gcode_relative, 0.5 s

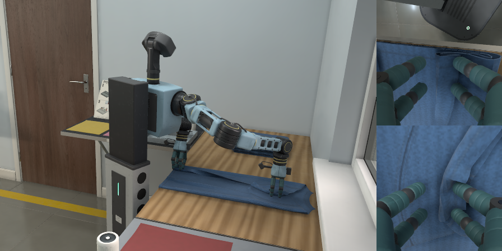R 244 -617 29, -10 -5 -99, 89 43 -11, 30, tips 18 -23 131, 19 23 131, -19 23 131, -19 -23 131. L 127 -122 31, -26 -13 -96, 86 42 -29, 30, tips 18 23 131, 19 -23 131, -19 -23 131, -19 23 131. Base. Camera -1143 -1256 779, 73 62 -30, 66 -75 5

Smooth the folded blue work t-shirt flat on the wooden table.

T1 G91 G1 X-13.4 Y-6.3 Z-0.3 A-0.6 B0.6 C0.0 S32.6
T2 G91 G1 X-8.8 Y-4.2 Z1.8 A-0.9 B2.4 C0.0 S32.2
